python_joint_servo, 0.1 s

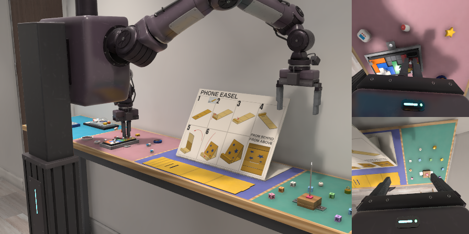R joints -25 125 4 83 -68 35 99, 445 -548 1059, 0 0 -100, 0 -100 0, 110. L joints 87 60 -114 106 -65 -8 30, 415 284 835, 0 0 -100, 96 -27 0, 10. Torso joints 757. Base. Camera -667 -1124 1285, 69 69 -20, 71 -71 -1
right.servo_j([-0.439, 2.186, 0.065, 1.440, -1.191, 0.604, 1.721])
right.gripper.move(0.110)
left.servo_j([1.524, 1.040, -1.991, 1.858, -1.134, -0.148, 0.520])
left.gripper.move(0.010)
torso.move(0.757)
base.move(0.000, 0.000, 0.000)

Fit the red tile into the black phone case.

right.servo_j([-0.441, 2.187, 0.066, 1.439, -1.190, 0.605, 1.721])
left.servo_j([1.521, 1.036, -1.992, 1.855, -1.132, -0.149, 0.520])
left.gripper.move(0.020)
